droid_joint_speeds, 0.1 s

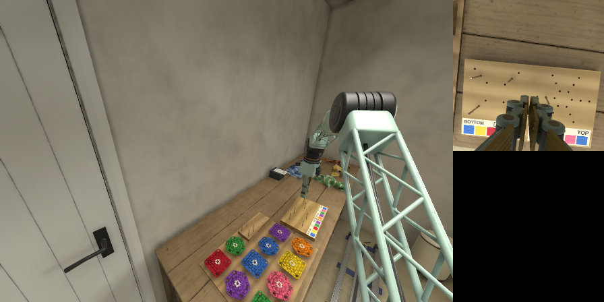R joints 19 49 75 1 57 -64, 910 -301 165, -1 1 -100, 70 -72 -2, 2. Torso joints 125. Base. Camera 73 210 776, 94 0 -34, 0 -100 0

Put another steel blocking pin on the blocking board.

[0.18, 0.24, -0.38, 0.00, 0.14, -0.18, 1.00, 0.000, 0.000, 0.000, 0.00]
